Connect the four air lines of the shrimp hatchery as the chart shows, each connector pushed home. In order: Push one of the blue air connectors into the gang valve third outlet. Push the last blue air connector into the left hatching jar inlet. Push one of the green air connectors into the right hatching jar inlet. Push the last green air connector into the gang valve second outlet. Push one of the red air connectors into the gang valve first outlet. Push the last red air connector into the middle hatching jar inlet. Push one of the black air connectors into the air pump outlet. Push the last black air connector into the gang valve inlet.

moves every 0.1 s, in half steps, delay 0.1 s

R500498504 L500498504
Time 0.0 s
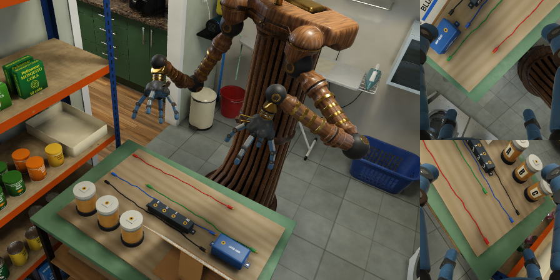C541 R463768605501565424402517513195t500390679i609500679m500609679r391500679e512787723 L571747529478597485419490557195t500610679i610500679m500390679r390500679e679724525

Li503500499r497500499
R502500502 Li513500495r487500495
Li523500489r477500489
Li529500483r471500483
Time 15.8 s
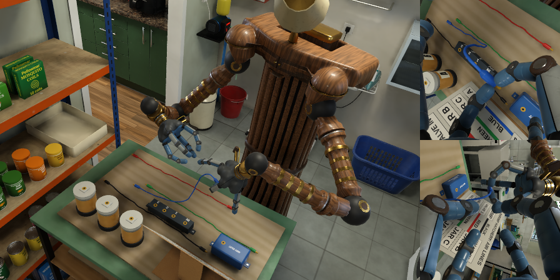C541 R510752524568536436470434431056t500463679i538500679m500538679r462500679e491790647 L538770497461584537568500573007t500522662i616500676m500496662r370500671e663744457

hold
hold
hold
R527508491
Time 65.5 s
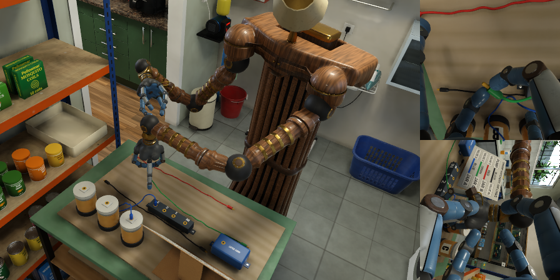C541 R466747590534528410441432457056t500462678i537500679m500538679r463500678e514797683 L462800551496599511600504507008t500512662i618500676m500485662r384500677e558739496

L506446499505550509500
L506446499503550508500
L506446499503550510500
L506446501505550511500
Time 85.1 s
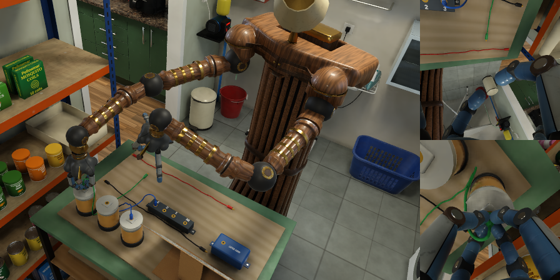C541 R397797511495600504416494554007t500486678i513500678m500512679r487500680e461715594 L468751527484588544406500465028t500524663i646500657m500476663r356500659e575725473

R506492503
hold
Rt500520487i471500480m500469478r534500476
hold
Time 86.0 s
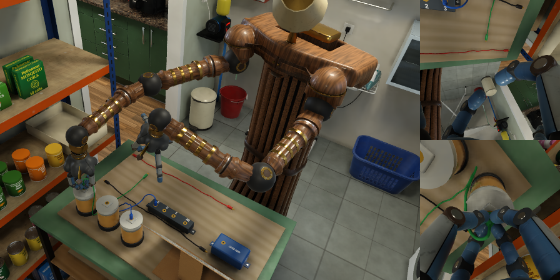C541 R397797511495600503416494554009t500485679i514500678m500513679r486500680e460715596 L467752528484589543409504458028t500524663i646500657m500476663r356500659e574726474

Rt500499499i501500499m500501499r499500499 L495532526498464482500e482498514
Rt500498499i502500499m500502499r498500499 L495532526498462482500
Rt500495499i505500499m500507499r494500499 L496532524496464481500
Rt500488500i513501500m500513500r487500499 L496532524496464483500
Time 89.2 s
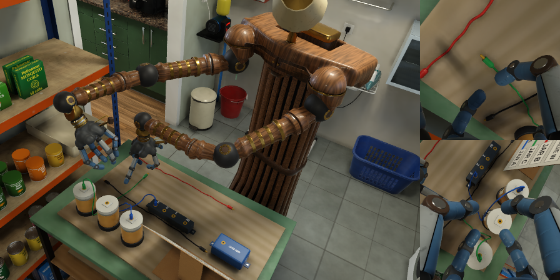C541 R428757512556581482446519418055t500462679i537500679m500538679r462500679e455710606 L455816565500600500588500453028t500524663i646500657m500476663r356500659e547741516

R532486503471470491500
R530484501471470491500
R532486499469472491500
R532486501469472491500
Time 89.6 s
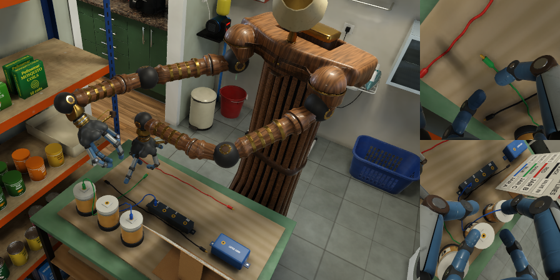C541 R434753512566572479468501405055t500462679i537500679m500538679r462500679e455716608 L455816565500600500588500453028t500524663i646500657m500476663r356500659e548741515

R532486501467474490500
R532484499467474492500 L504498500
R532488503467476492500
R532486501465478492500e504520496
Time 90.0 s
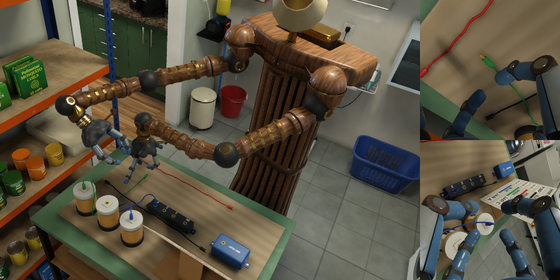C541 R441750512575562476487478403055t500462679i537500679m500538679r462500679e456722609 L455816565500600500588500453028t500524663i646500657m500476663r356500659e548741515

R532488501463478492500e505520494
R530486501463478492500e509520491
R530486501463480492500e511524493
R530486501464484494500e506524497
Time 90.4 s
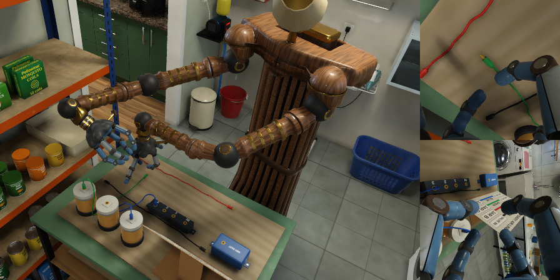C541 R447747512583550473501451413055t500462679i537500679m500538679r462500679e456728611 L455816565500600500588500453028t500524663i646500657m500476663r356500659e548741515

R526490501468486495500
R518492502482492496500
hold
R504498500500500500500
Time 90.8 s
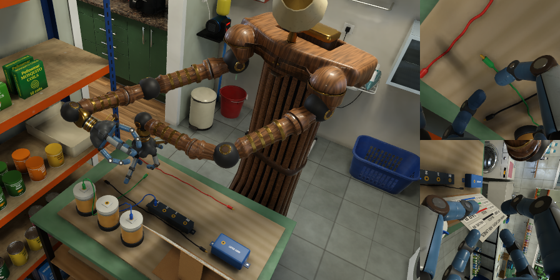C541 R451745512586542471506436423055t500462679i537500679m500538679r462500679e457732612 L455816565500600500588500453028t500524663i646500657m500476663r356500659e548741515

hold
L504502500
L508520505
L511540511500502500500
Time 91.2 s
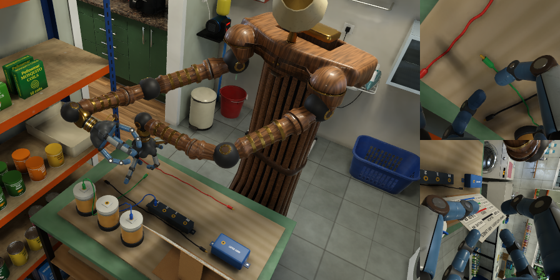C541 R451745512586542472506436423055t500462679i537500679m500538679r462500679e457732612 L455818565500600500588500453028t500524663i646500657m500476663r356500659e548742516

L510552515
L511554513
L509550509500502500500
L506540505
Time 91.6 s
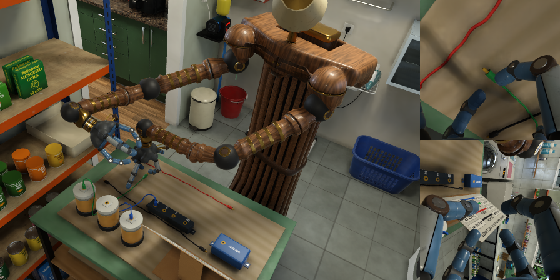C541 R451745512586542472506436423055t500462679i537500679m500537679r462500679e457732612 L457830568501600500588500452028t500524663i646500657m500476663r356500659e549748520

L506536505e498508516
L506532503
L504520500
L502512498
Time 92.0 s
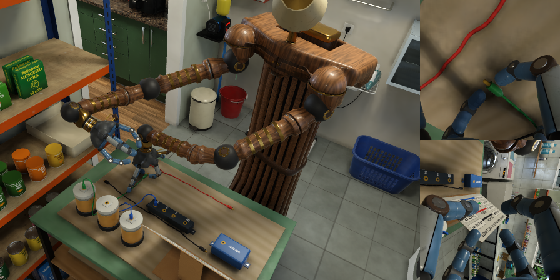C541 R451745512586542472506436423055t500462679i537500679m500538679r462500679e457732612 L457837569501600500587500451028t500524663i646500657m500476663r356500659e549750522

hold
hold
Lt500497500m500503500r498500498
Lt500495500m500505500
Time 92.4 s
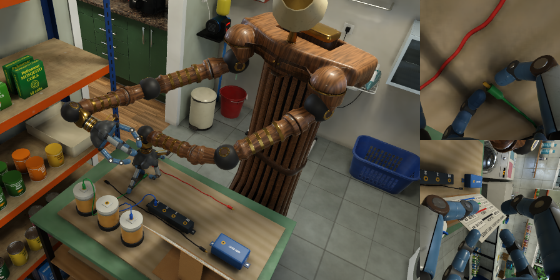C541 R451745512586542472506436423055t500462679i537500679m500538679r462500679e457732612 L457838569500600500587500451026t500523663i646500657m500477663r356500659e549750522

Lt500495500
Lt500495500m500505500
Lt500495500m500505500
Lt500495500m500505500
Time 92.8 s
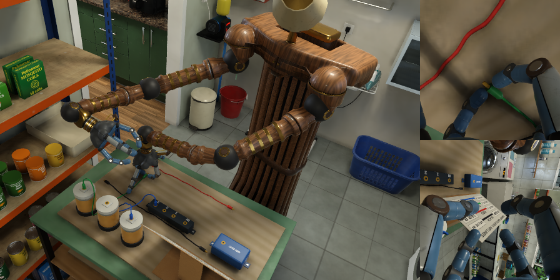C541 R451745512586542472506436423055t500462679i537500679m500537679r462500679e457732612 L457838568500600500587500451014t500516663i646500657m500483663r356500660e549750522

Lt500495500m500505500
Lt500499499m500502499r498500498
Lt500496497i495500504m500507495r501500500
Lt500493495i493500506m500512492r504500504
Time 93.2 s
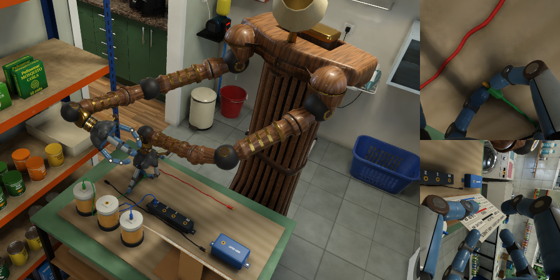C541 R451745512586542472506436423055t500462679i537500679m500538679r462500679e457732612 L457838568500600500587500451010t500514663i645500658m500485663r357500660e549750522

Lt500492494i492500506m500513491r508500506
L506500501500500500500i492500506r509500507
Li492500506r508500506
Li492500506r508500506
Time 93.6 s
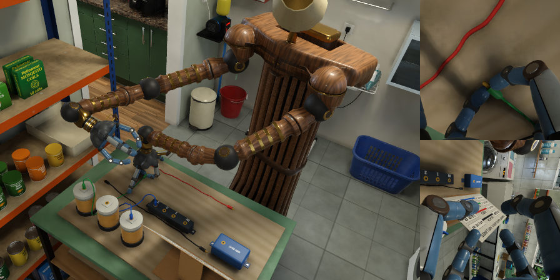C541 R451745512586542472506436423055t500462679i537500679m500538679r462500679e457732612 L457838568500600500588500452008t500513662i638500664m501486662r360500663e549750522

hold
L504500500
L504494500i492500505r508500506
L504484500
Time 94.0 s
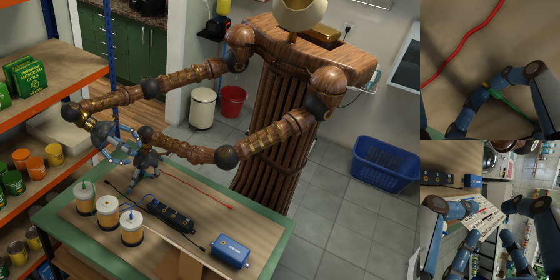C541 R451745512586542472506436423055t500462679i537500679m500537679r462500679e457732612 L457837568500600500588500452008t500513662i635500666m501486662r362501664e549750522

L504474500i492500505r508499506
L504464498i492500505r508500505
L507450495500504502500i492500505r506500504
L510442485502508504500i491500505r504500503
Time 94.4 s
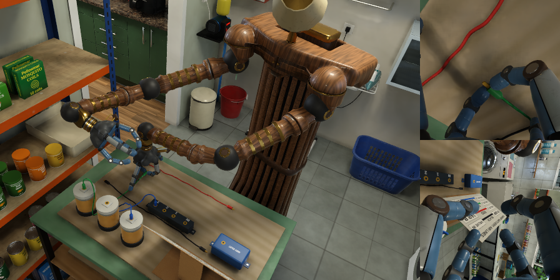C541 R451745512586542472506436423055t500462679i537500679m500537679r462500679e457732612 L457830568499600500587501451008t500513662i624500673m501486662r372500672e550748518

L517442468503518508500i493500504r504500502e518484444
L525448452503528510500i495500502r501500500e530486427
L528450445503530512500e538490424
L528448443503532514500i498500501r503500501
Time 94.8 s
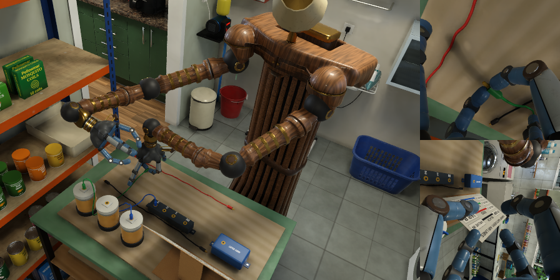C541 R451745512586542472506436423055t500462679i537500679m500537679r462500679e457732612 L461818559491600502576509436008t500513662i617500677m501486662r375500673e557745502

L528448443503532514500r505500503
L528450445501532514500r506500503
L528450445499532514500
L528450445499530514500e551484439
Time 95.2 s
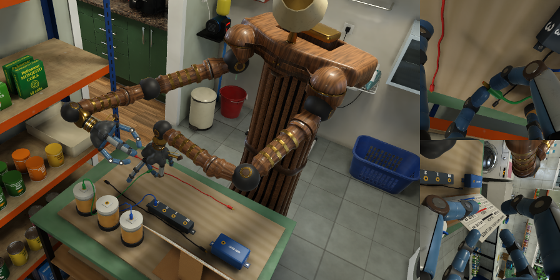C541 R451745512586542472506436423055t500462679i537500679m500537679r462500679e457732612 L467807546480598506556516419008t500513662i616500677m500486662r381500676e569744486

L528450445498530516500r503500501e552482441
L528450443496532516500e554484445
L528450445496530516500e556488450
L528450445496530516500e557486452
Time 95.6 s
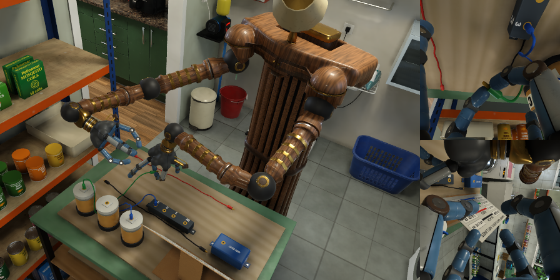C541 R451745512586542472506436423055t500462679i537500679m500538679r462500679e457732612 L472795534469595509532520407008t500513662i616500677m500486662r384500677e582740473

L528450445494530515500e559484454
L528450445494530517500e559484458
L528450445494528517500
L528450443492528517500
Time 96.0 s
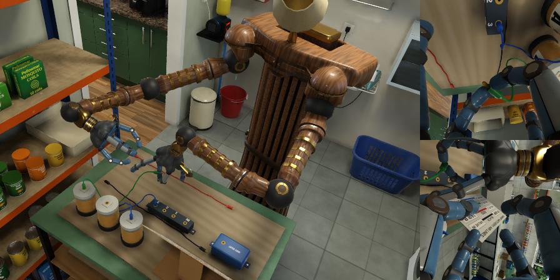C541 R451745512586542472506436423055t500462679i537500679m500537679r462500679e457732612 L478784521459591513507517402008t500513662i616500677m500486662r384500677e597737463

L528450443492528519500
L528450445492528519500
L528452445490528519500
L526452446490526519500e561486476
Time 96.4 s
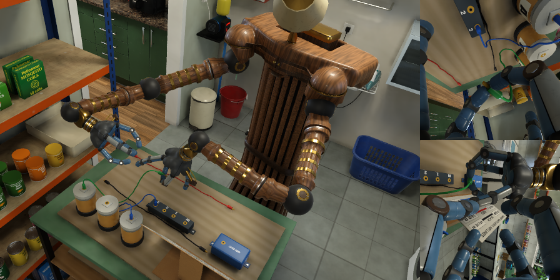C541 R451745512586542472506436423055t500462679i537500679m500537679r462500679e457732612 L483773509450585516483509402008t500513662i616500677m500486662r384500677e612734456

L525454450490524517500
L520462458490520515500
L512478477
L505492494500502502500
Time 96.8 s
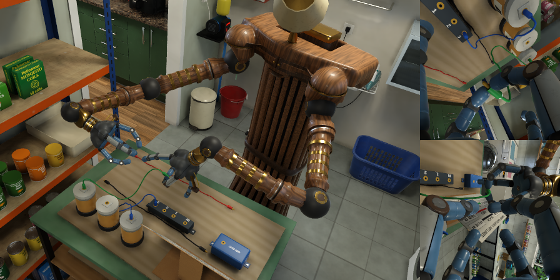C541 R451745512586542472506436423055t500462679i537500679m500538679r462500679e457732612 L487765500444580518469500405008t500513662i616500677m500486662r384500677e623732453

hold
L502500502
hold
hold
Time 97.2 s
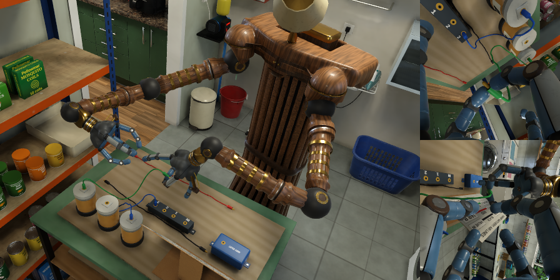C541 R451745512586542472506436423055t500462679i537500679m500538679r462500679e457732612 L487765500443580519469500405008t500513662i616500677m500486662r384500677e623732453

hold
L502498502
hold
hold
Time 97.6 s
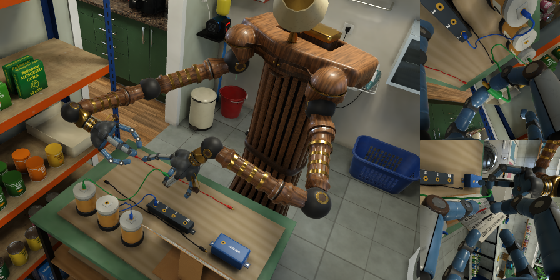C541 R451745512586542472506436423055t500462679i537500679m500538679r462500679e457732612 L487765500443580519469500405008t500513662i616500677m500486662r384500677e623732453

hold
hold
hold
hold
hold
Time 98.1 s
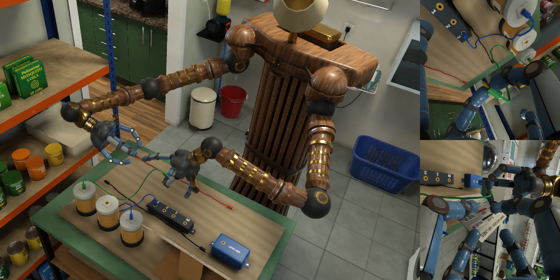C541 R451745512586542472506436423055t500462679i537500679m500538679r462500679e457732612 L487765500443580519469500405008t500513662i616500677m500486662r384500677e623732453

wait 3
R529508493
R556520484500498502500t500504500i498500500m500498500r503500500
R575530478t500505500i495500500m500496500r505500500
R585536473t500506500i493500500m500493500r507500500e520550504
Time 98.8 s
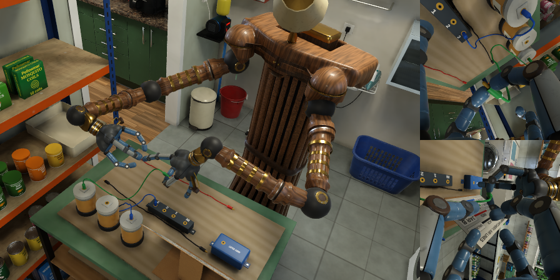C541 R461750509586543472507436423051t500466679i536500679m500536679r464500679e459739613 L487765500444580519469500405008t500513662i616500677m500486662r384500677e623732453

R585540473t500506500i495500500m500495500e520548500
R579536476t500506500i495500500m500495500r505500500e518540498
R566530481i495500500m500495500r505500500
R552524485t500504498i495500498m500495498r505500498
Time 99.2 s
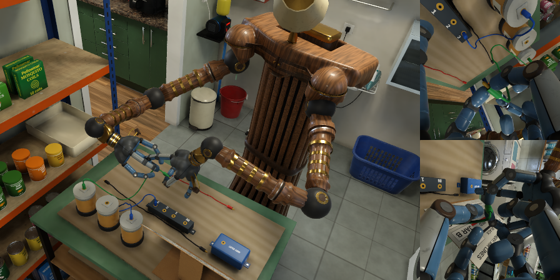C541 R478758503586543472507436423037t500473679i529500679m500529679r471500679e463749615 L487765500443580519469500405008t500513662i616500677m500486662r384500677e623732453

R535516492t500510495i486500493m500486493r515500493
R523508494t500503500i498500500m500498500r502500500
R514504497t500501502i500500503m500501503r500500503
Rt500500503i502500504m500502504r498500504
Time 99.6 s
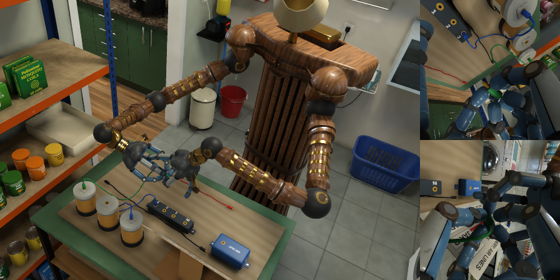C541 R484761501586542472507436423026t500478678i523500678m500524678r477500678e464752615 L487765500443580519469500405008t500513662i616500677m501486662r384500677e623732453

Rt500503501i497500501m500498501r503500501
R502498502t500505500i495500500m500495500r506500500
Rt500506500i494500500m500495500r506500500
Rt500506500i495500500m500495500r506500500
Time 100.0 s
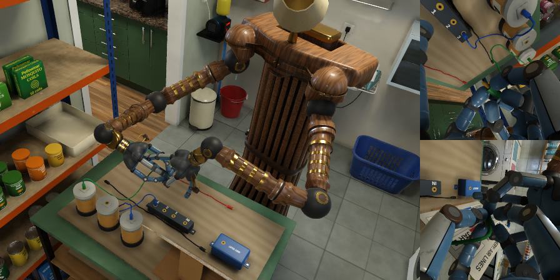C541 R484761501586542472507436423019t500482679i519500679m500521679r480500680e464753615 L487765500443580519469500405008t500513662i616500677m500486662r384500677e623732453

Rt500501500i494500500m500494500r507500499
Rt500500499i494500500m500494500r508500499
Ri493500499m500494499r509500498
Ri498500499m500493499r510500498
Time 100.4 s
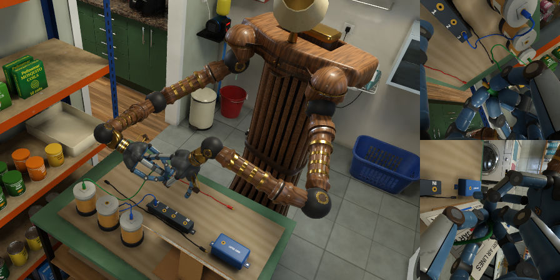C541 R483761501586542472507436423013t500483679i515500681m500516680r482500682e464752615 L487765500443580518469500405007t500513661i616500677m500486662r384500677e623732453

Rm500493499r512500497
Rt500505497i490500495m499492496r513500493
Rt500516491i474500485m499479485r527501482
Rt500524484i462500473m498467474r539501470
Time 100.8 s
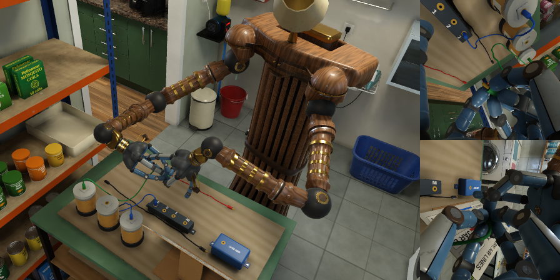C541 R483761501586543472507436423009t500484679i514500680m501512679r485499682e464752615 L487765500443580518469500405007t500512661i616500677m500485662r384500677e623732453

Rt500527482i460500470m499464471r543501466 Lt500494497r501500500
Ri462500471 Lt500496498m501508494
Rr543500466 Lt500499499m501502499r499500500
L502500502t500501500m501500500r499500500
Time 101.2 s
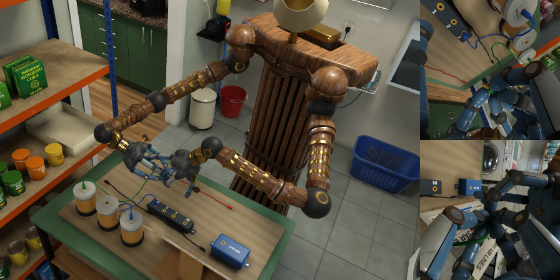C541 R483761501586543472507436423007t500485678i512500679m500512678r485500682e464752615 L487765500444580518469500405008t500512661i616500677m499485663r384500677e623732453

Ri463499472 Lt500502500m501499500
Lt500503500m501498500
Lt500503500m501497500
Lt500509501i509500496m501492500r492500496
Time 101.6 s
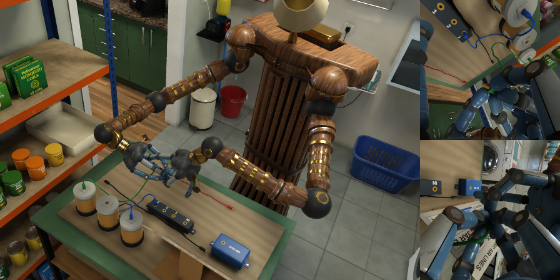C541 R483761501586543472507436423007t500485678i512500679m500511678r486499681e464752615 L488765500443580518469500405012t500514660i616500677m500483662r384500677e623732453

L500500502t500511502i517500491m501491500r483500490
Lt500511503i517500490m500493501r481500489
Rt500523485i467498476m501469477r540501470 Lt500509504i513500491m500497501r487500492
Rt500525483i464498473m501466474r542500467 Lt500503502i510500492m500500501r478500484
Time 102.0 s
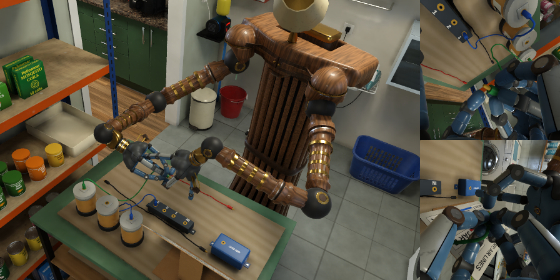C541 R483760502586542472507436423007t500485678i512501679m500511678r486500681e464752615 L488766500444581518469500405032t500527663i634500667m500475663r373500672e623732453

Ri464498472m501465473r543500466 Lt500498500i511500491m500501500r477500482
Lt500496499
L500492502i505500495r477500480
L504490500i502500498r477500479
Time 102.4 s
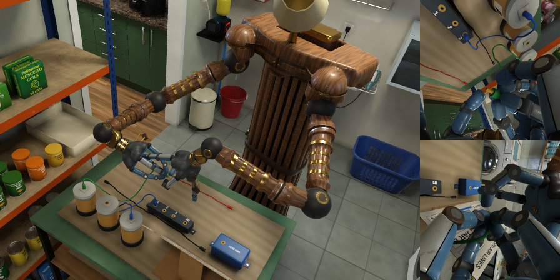C541 R483760502586543472507436423007t500485678i512501679m500511678r486500681e464752615 L488766500444581518469500405029t500524663i644500659m500476663r367500669e623732453

L514486497r476500478
L525476489i501500499r476500477
L539454470r477500477
Rt500526483i464497473 L543438450r481500479
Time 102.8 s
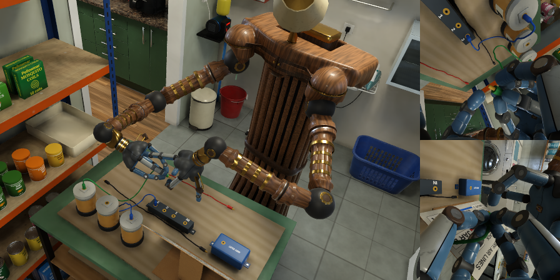C541 R483760502586543472507436423007t500485678i512501679m500511678r486500681e464752615 L493761497444581518469500405029t500524663i645500658m500476663r348500652e628731451

Rt500525483m501466474r542500466 L528444425r497499496e537472488
Rt500520488i472496481m501474482r535500475 L504456406r507500508e515470492
Rt500518489i474496483m501476484r533500477 L480466401r507500508e494476495
L471476414r505500505e482482498
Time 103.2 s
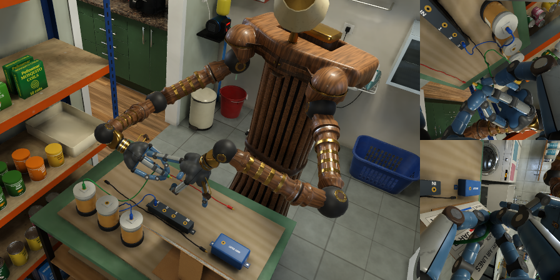C541 R484761501586542472507436423007t500484678i512500679m500511678r486499681e465752615 L495751477444580519469500405029t500524663i646500657m500476663r350500654e634724449

L482486456r504500504
L497494492
hold
hold
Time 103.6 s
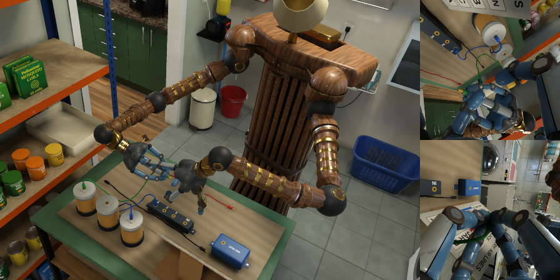C541 R484761501586542472507436423008t500484678i512500679m500511678r486499681e464753615 L493750471444580519469500405028t500524663i646500657m500476663r354500657e632723449

hold
hold
L498500502
L498500504
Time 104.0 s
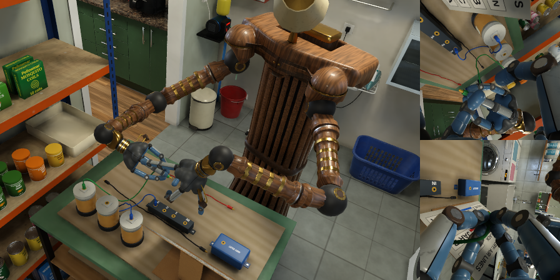C541 R484761501586542472507436423008t500484678i512500679m500511678r486499681e464753615 L492750471443580519469500405028t500524663i646500657m500476663r354500657e632723449

hold
hold
hold
hold
R489492507503502508500 L511512507501502506500
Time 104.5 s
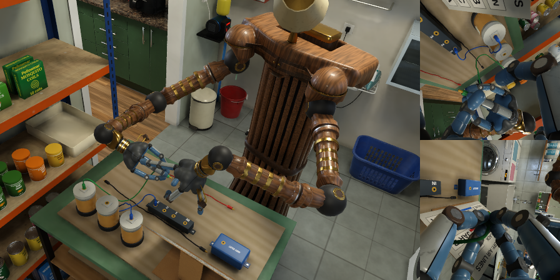C541 R484761501586542472507436423008t500484678i512500679m500511678r486499681e464753615 L492750471443580519469500405028t500524663i646500657m500476663r354500657e632723449

R475484511508504517500t500519488i474495483m502476484r534499476 L521528512501504512500
R464480516511506525500t500521487i472495481m502474482r535499474 L529540515502504516500
R460486520513506530500t500520488i474495483m502476484r534499476 L532546517504504519500
R470508521515506532500t500521487i472496482m501475483r535499475e477454512 L536552520504504523500e563588531
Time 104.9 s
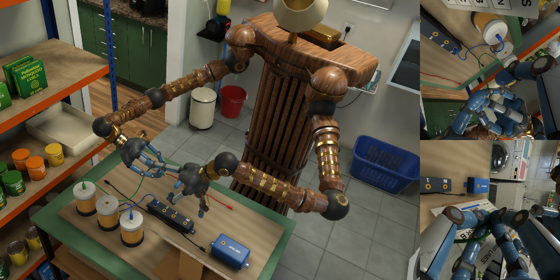C541 R477758504578556472513442419007t500484678i512500679m500511678r486499681e460744617 L496757474437574521467498406028t500524663i646500657m500476663r354500658e643737452

R484530516515508534500e484468516 L536556522504504523500e566590537
R503542510513508533500i472495481e491484513 L534552520504504521500e560588542
R517548506513508533500t500523485i468496478m501471480r538499471 L530546519504504519500e550578543
R524548502515508534500t500526482i465496474m501468476r541499467 L524538517502502516500
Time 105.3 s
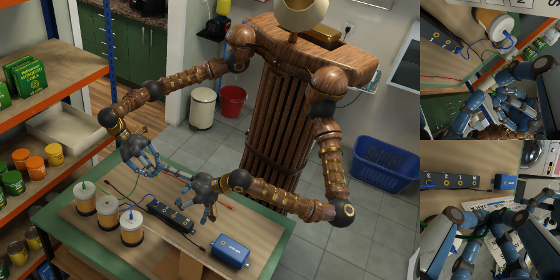C541 R474767506560576475521456413007t500484679i512500679m501511678r486499681e457740622 L503768478426562525464495407028t500524663i646500657m500476663r354500658e657756462

R526548501515508532500t500527481i464496472m501467474r543499465 L519528514501502512500
R528548501513508532500m501467475 L511516507501502506500
R528548501511508533500t500526482
R528550501511508533500
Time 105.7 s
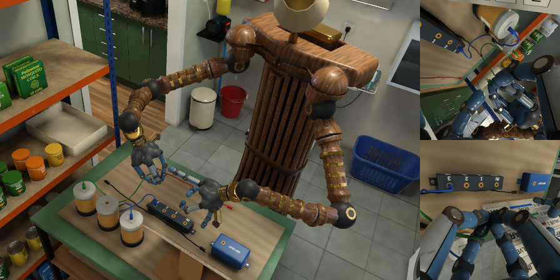C541 R479778506537591481524470408007t500485678i512500679m501511678r486499681e457739621 L506774480421556527463493407028t500524663i646500657m500476663r354500658e662763467

R528550501511510533500e500486478
R526548503511510533500e501482472
R524550502511508531500e506490464
R520558502509506525500e509504469 L502498502
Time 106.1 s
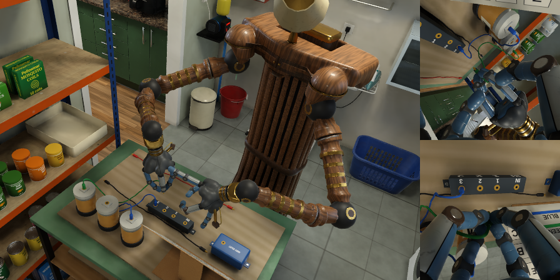C541 R484790506512598487523484404007t500485678i512500679m501511678r486499681e457737616 L506774480422556527463493407028t500524663i646500657m500476663r354500658e662763467

R516562502506506517500e510514479
R510558503501502508500
R504550502500500504500
R502530504
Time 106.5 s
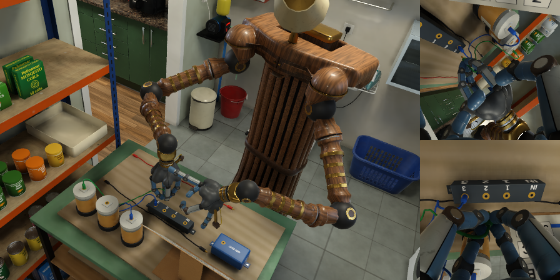C541 R486804506500600490522491403007t500485678i512500679m501511678r486499681e459741614 L507774480422556527463493407028t500524663i646500657m500476663r354500658e662763466

Rt500524484i467495477m501471479r540499469
Rt500523485i468495478m501472481r539499471
Rt500520487i474495483m501478485r533499476
hold
